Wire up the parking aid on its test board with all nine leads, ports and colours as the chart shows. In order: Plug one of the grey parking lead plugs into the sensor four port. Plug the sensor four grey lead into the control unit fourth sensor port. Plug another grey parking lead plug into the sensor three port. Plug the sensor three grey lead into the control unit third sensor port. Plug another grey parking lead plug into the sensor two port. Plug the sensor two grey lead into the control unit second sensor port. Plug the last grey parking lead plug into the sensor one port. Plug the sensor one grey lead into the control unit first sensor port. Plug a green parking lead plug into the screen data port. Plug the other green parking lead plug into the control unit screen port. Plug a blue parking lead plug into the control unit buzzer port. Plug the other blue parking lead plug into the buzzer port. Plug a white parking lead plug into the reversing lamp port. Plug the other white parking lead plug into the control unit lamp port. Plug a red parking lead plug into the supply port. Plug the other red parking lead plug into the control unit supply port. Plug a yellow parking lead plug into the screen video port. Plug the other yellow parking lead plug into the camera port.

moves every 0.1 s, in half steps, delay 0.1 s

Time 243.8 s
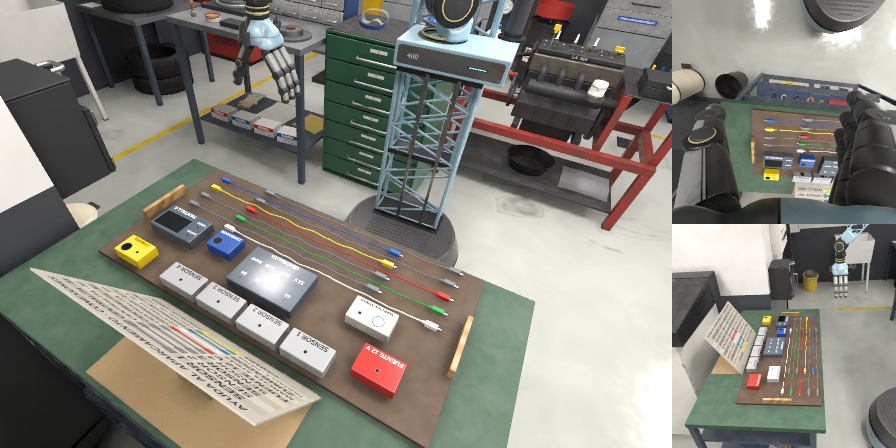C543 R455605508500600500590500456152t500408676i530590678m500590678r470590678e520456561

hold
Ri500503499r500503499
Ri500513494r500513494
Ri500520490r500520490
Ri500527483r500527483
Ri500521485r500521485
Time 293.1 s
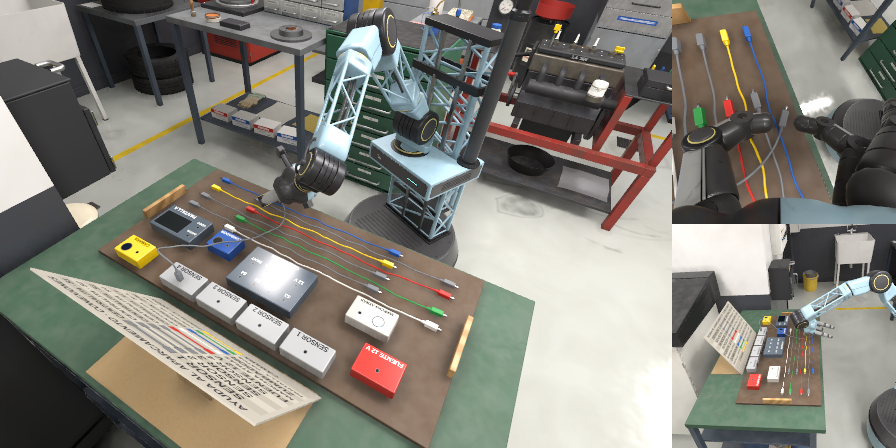C543 R471660452458569559578494562024t500475657i530624657m500522660r470625657e529571515

R502526500
R500512500
R500500500
hold
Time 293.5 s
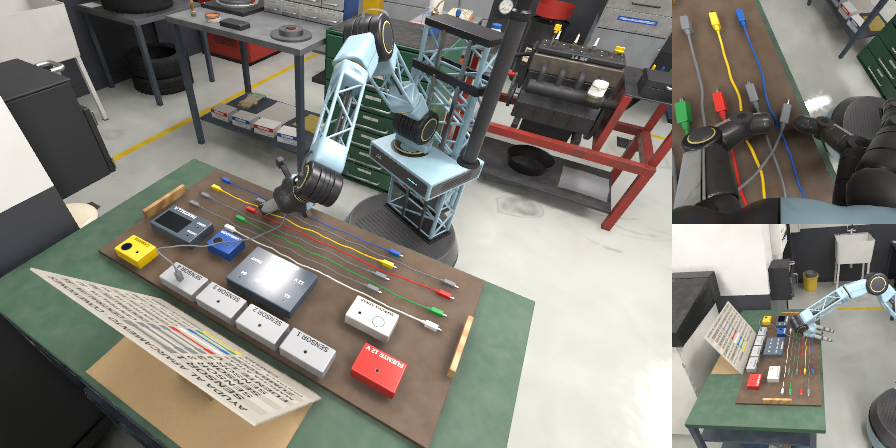C543 R471666452459569560579493561024t500475657i530624657m500522660r470625657e528573513

hold
hold
hold
Rt500502500m500498500
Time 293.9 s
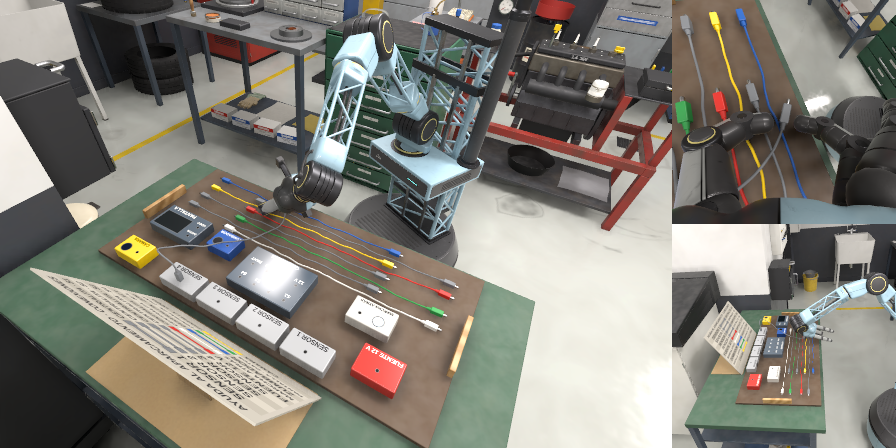C543 R471666452459569560579493562024t500475657i530624657m500522660r470625657e528573513

Rt500505500m500495500
hold
Rt500504500m500495500
Rt500503500m500495500
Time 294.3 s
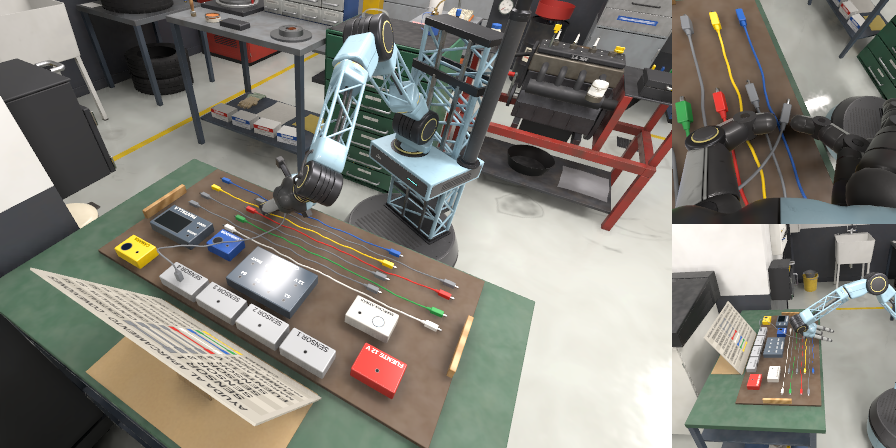C543 R471666452459569560578493562015t500479657i530624657m500517660r470625657e528573513

Rt500503500m500495500
Rt500503500m500495500
Rt500504500m500495500
Rt500504500m500495500
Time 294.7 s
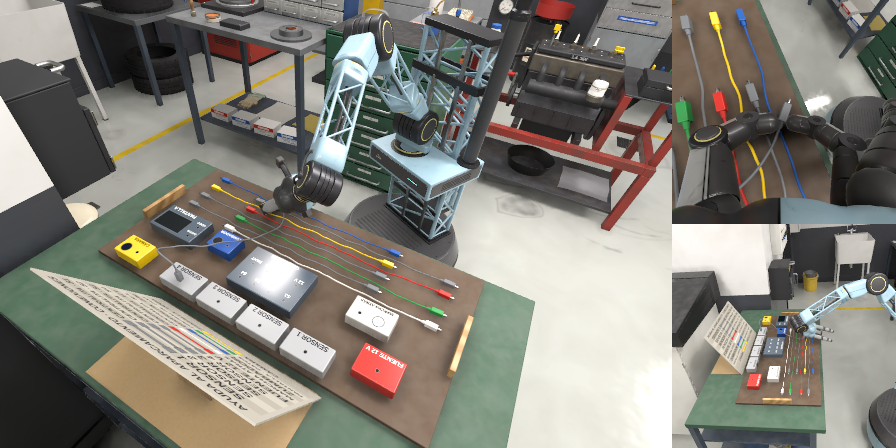C543 R471666452459569560578493562007t500482658i530624657m500512660r470625657e528573513

Rt500502498i500499501m500495497r500499501
Rt500508495i500497503m500486491r500493506
Rt500513491i500494505m500478484
R500498500t500514490i500492506m500477484r500492506
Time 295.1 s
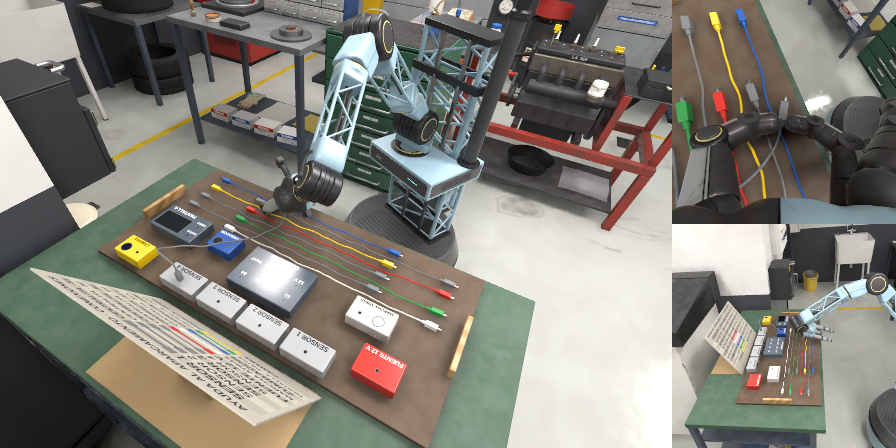C543 R471666452459569560579493562005t500483658i530621659m500511660r470620661e528573513

R500494500t500516490i500492506m500476484r500492506
R500486498i500492506r500492506
R500476498i500492505m500476485r500492505
R502472498i500492505r500492505
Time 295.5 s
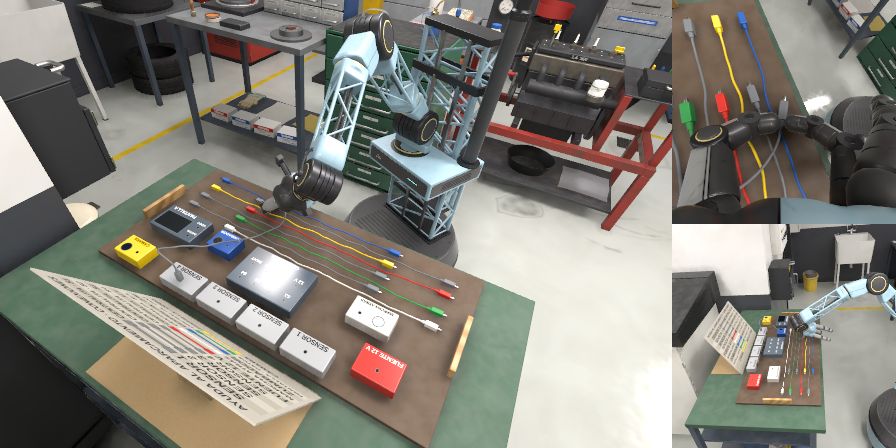C543 R471663451459569559578493562004t500483658i530611667m500510660r470610668e528572514

R502470498i500492505r500492505
R502470498i500493504r500492505
R500476498i500493504r500492504
R500482498i500493504
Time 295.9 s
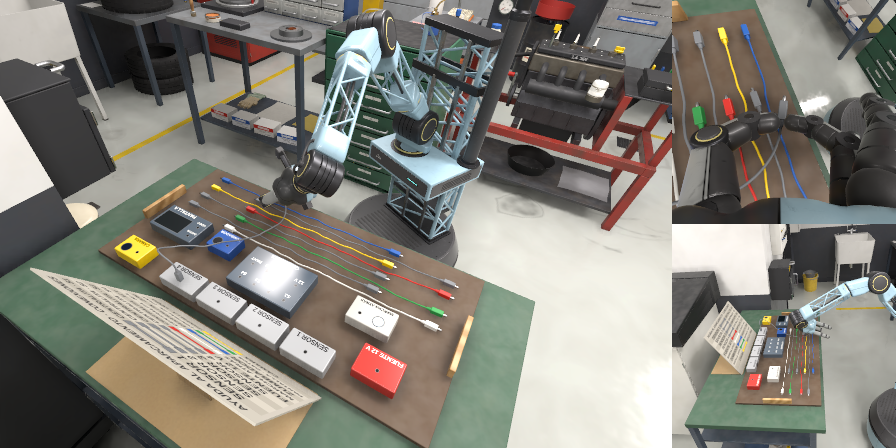C543 R471658451459569559578493562004t500483659i530603672m500510660r470602673e529571515

Ri500494503r500496502
Ri500494503r500496501
hold
hold
R499474494496500499500t500515490m500479486
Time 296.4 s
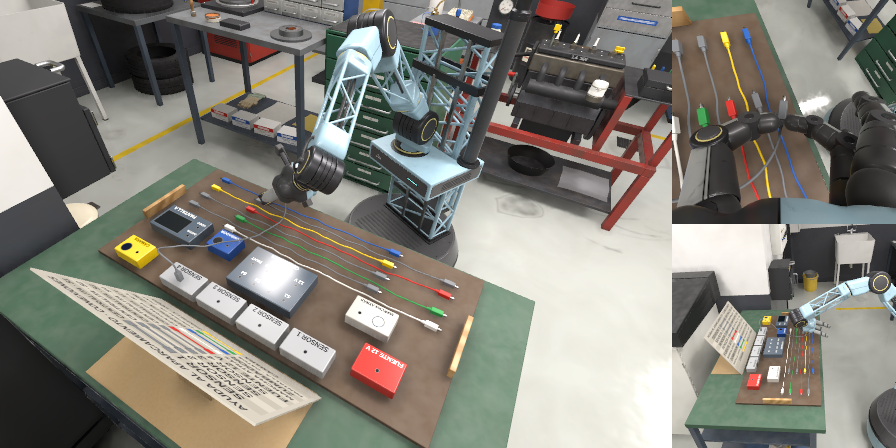C543 R471656451459569560578493562004t500483659i530595676m500510660r470594676e530571515

R497444485492502499500t500513492m500482489
R494414475485502495500t500511493m500485491
R491402462477502494500t500510493m500487492
R487388449467504490500t500509494m500488493
